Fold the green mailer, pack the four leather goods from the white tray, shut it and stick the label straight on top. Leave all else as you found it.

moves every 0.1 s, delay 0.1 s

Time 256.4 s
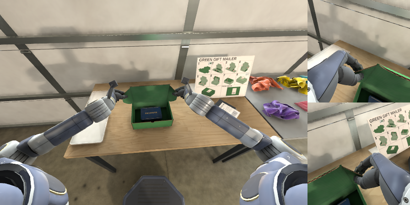C549 R532610366442566548562499578000t515539624i523552626m506552624r490540564l479539558e608600280 L459610360552566554571502430000t515461624i524449625m507448625r490460561l479460555e388594272 E500549

Rr500500497l500500498 Lr500499497l500500498
Rl501500498
Ri498489495r500500497l501501498 Lr500499498l500499498
Rr500500497l500501498 L501499498
R497500496500502500500 L505499496500497500500
R494500493500504500500r500501498l500500498 L510500493500493500500r500499499l500499499
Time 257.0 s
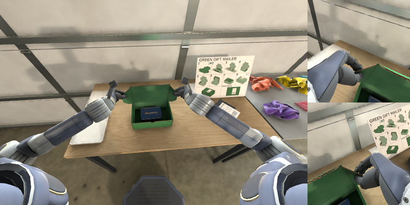C549 R532610366442566548563499578000t515539624i524552625m505552624r491540559l479540554e608600280 L459610360552566554571502430000t515461624i524449625m507448625r490459557l478459552e388594272 E500549

R491500492500505500500 L513500492500491499500
R489500491500506500500i496488495r499501499l500501498 L515500492500490499500
R487501491501506500500 L516500492501491500500i497512495r500499499
R486501492501505501500m500494497r499501499 L517501492501492500500
R486502492501504501500 L518501493501494500500e520504521
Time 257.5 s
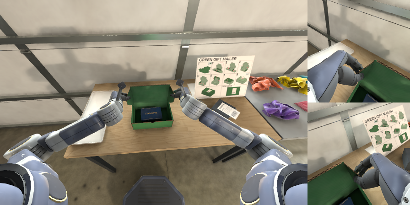C549 R529610363448566555571498570000t517538624i524554626m505550624r490541557l478541551e602603284 L464610357542566563582501443000t516461624i524446626m507449625r490458556l478458551e396600281 E500549

R486502493500502501500 L517502495501496500500e518502518
R487502495t498520492r500502499 L514502497500499499500
R489502496500497501500 L511501498t499478491
hold
hold
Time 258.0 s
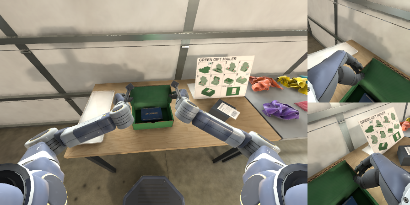C549 R527610362453565560577497564000t518539624i524556627m506552624r490543556l478541551e598605287 L467610356535565568588502453000t517461624i524444627m507448625r490457556l478458551e403601288 E500549

R487503495500498501500t496519492 L513502497501502499500
R484504493501499501500 L517503496501501499500
R483506490501499501500t500520491m499491495e492504504 L519505494501501499500t500478490i496517493
R484508488502498502500e495505500 L519507492502502499500
R485511486503496502500 L518509489503504499500
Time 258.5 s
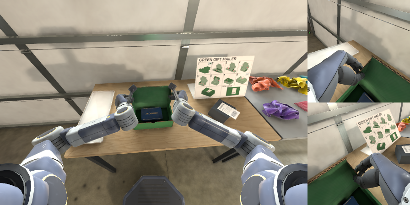C549 R526611360456564564580495560001t519539624i524558627m506552625r490543556l478541551e595606288 L469611355531564571590504457001t518460624i524442627m507446626r490457556l478458551e407603291 E500549

R487512486502494502500 L515511488503505499500
R487509490500494501500 L514509492501506499500
R488506495499494501500
L511504499
hold
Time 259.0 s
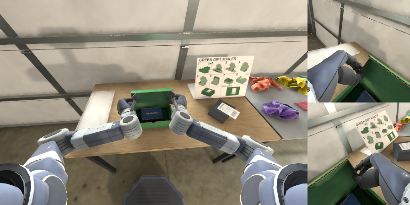C549 R525613357457559568581493558002t521541623i524562628m504553625r490543556l478541551e595609286 L471613352528559575591507460002t518460624i523441627m507445626r490457556l478458551e409605290 E500549

hold
R489511493501494501500 L512510494501506499500e499507492
R490517488504494501500 L513516489503506499500e500516483
R490520485504494501500 L513519487504506499500e501520477
R490520486504494501500 L512520488504506500500e501519476
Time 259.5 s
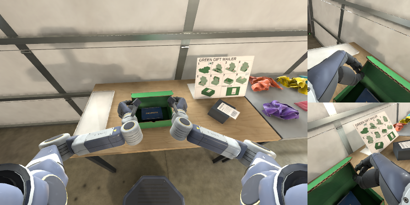C549 R525616354456555571581489558002t521541623i525562628m504552624r490543556l478541551e597611282 L472616349529555578591510460002t518459624i523440628m507445627r490457556l478458551e409609287 E500549

R490521487504495501500 L511521489504506500500e500517476
R489520489503495501500 L511520491503505500500e500515478
R489514492 L510514494e500508487
R490507496498494501500
hold
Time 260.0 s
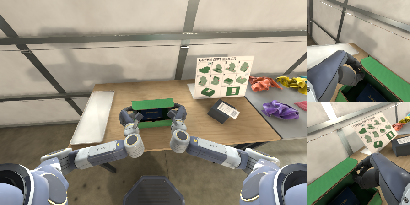C549 R525623350456548576581485557002t520540623i525563628m504551624r490543556l478541551e599613275 L473622345528548583591515461003t518460624i523439628m507445627r490457556l478458551e410617276 E500549

hold
R493510496500493500500 L507511497499507500500e495501491
R495516494501492499500e510497488 L506517495501508501500e491502484
R498517494501491499500e511499482 L504518494501509501500e487496488
R500515495501491499500e514494485 L502517495500509501500
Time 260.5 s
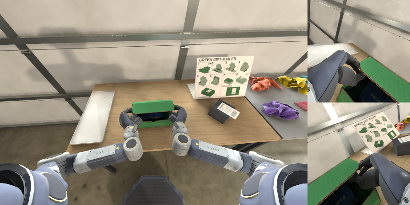C549 R526626349454546576579483559002t520540623i525563628m504551624r490543556l478541551e601613272 L472626343530545584589517458003t518460624i524439628m507446626r490457556l478458551e408618272 E500549

R502514497500491499500e516489489 L499516496499509501500
R503513497499491499500e515488490 L498514496499509502500
R500509497499493499500e510492494 L500510497498507501500t501478491i497519493m498513493
R498505498t501521492i496481494e505496499 L501506499
hold
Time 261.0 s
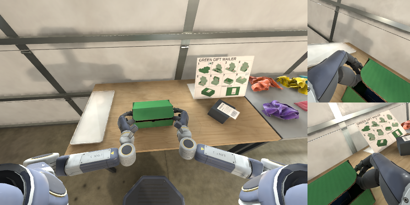C549 R528631347448544573573479565002t518538623i526560628m504551624r490543556l478541551e607610265 L470630342536544582585521452003t517462624i524441627m506447626r490457556l478458551e401613270 E500549

L503503499t501476490m500509495
R496502499t500516493i495486495m500494497 Lt501478492i496518494m501507497
Rt500506498i498495499m500498499 Lt500482494i496516495m501505498
Rt500499500i499501500m500501500 Lt499485495i496514496m501503499
Rt500498500i500502500m500503500 Lt498488496m500503499
Rt499497500i499503500m500504501 Lt498489496i497513496m500502499
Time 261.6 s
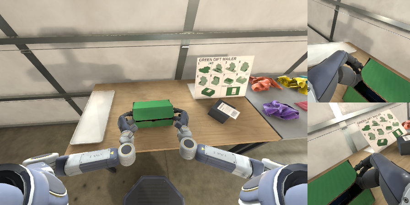C549 R528631347447545572573480566005t519536624i527562628m504551624r490543556l478541551e607610265 L471631342537545582585520451004t519463625i525441628m506447626r490457556l478458551e401613270 E500549

Rt499496499i499503499m500505500 Lt498490497
Rt497487500i499512498m500514501r500498503l500500503 Lt498490497i497512496
Rt497480500i498515496m501521501r500497504l500499503 Lt499490497i497512496m500501500r500500501
Rt497476501i496525495m501523502r500499505l501498506 Lt499490497l501501501
Rt498485500i498519496m501519500r500499503 Li498510497m500502499r500500502
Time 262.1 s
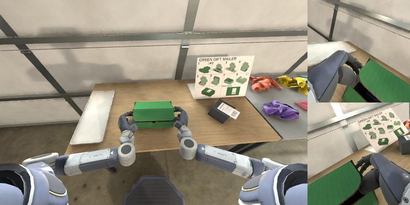C549 R528631347446546571572480567038t517520624i525576625m505570625r490541559l478541554e607610265 L471631341538545581584519450002t517463625i525442627m506448625r490458556l478458551e400612270 E500549

Ri499507500m501511500l500500503 Lt501492497l501501501
Ri500497502r500500502l500500502 Lt500493498l500500501
Ri500494502r500500502l500500502 Li498509497r500501501
Rr500500502 Ll500500501
Rr500500502
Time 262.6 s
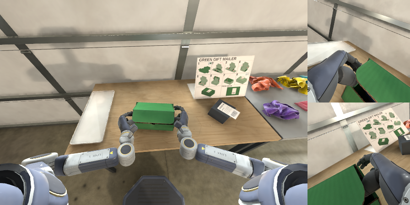C549 R528631347446546571571480567061t515509624i523586625m506584625r490541563l478539559e607609265 L471631341539545581584519449002t517463625i526443627m506449625r490458558l478459553e400612270 E500549

Rr500500502 Lr500500501
R501499498r500500502
R505498491499498499500e507497488
R511496484498497499500e513492478
R516493480496496497500e520482479
R519491480494495495500e522476480
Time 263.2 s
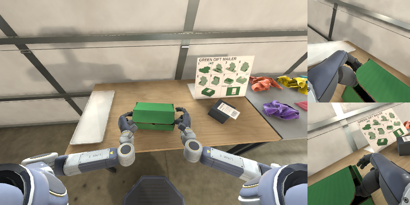C549 R531630342445548568569481570061t515509624i523585625m506584625r490540566l478539559e610608260 L471631341539545580584519449002t517463625i526443627m506449625r490458559l478459553e400612270 E500549

R520488484492495492500e521473483
R519485490490494490500e520465496
R514483494488494488500
R509481495488494487500
R503479498489495487500
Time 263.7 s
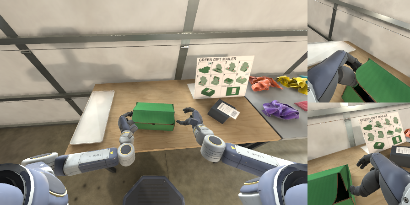C549 R541623336449569552558483580061t515509624i523585625m506584625r490540566l478539559e622591257 L471631341539545580584519449002t517463625i526443627m506450625r490458559l478459553e400612270 E500549

R496477500489496487500e499461544
R488476502489497486500e491465555
R483475504490497486500e481466558
R481474505490497486500
R480474505490496486500
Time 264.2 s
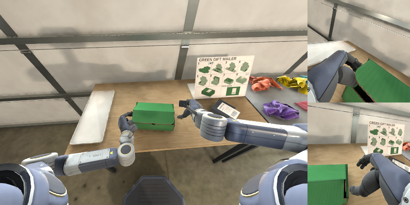C549 R537611336467588533548486587061t515509624i523585625m506584625r490540566l478539559e619570281 L471631341538545580584519449002t517463625i526443627m506450625r490458559l478459553e400612270 E500549

R477477505491493487500
R475482505492490488500
R474488504494487491500e479481521
R473493504496485494500e483487515
R474498504497483496500e488495510
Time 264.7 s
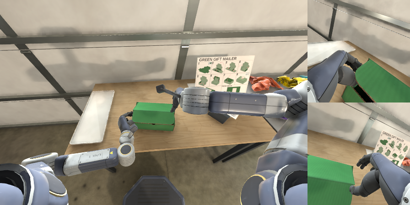C549 R524601338483597515528490595061t515509624i523585625m506584625r490540566l478539559e605555300 L471631341539545580584519449002t517463625i526443627m506450625r490458559l478459553e400612270 E500549

R475501503497482498500
R476502503498483499500
R475502503499483499500
R475502503498482498500
R475503503498483498500e489501508
